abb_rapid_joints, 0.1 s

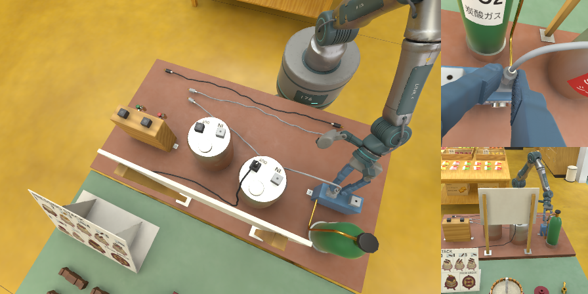R joints -20 28 118 -91 31 -54, 627 80 162, 63 -32 -70, -42 -91 3, 18. Torso joints 120. Base. Camera 826 -217 980, -31 -15 -94, -22 97 -9
MoveAbsJ [-19.8,27.8,118.3,-91.5,31.0,-54.5], vmax, fine, tool0;
g_MoveTo 17.8;
Set_torso [120.0];
Set_base [0.0,0.0,0.0];

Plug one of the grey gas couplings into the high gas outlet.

MoveAbsJ [-19.7,29.4,118.0,-92.4,30.7,-53.4], vmax, fine, tool0;
g_MoveTo 0.0;
Set_base [0.1,0.2,0.0];
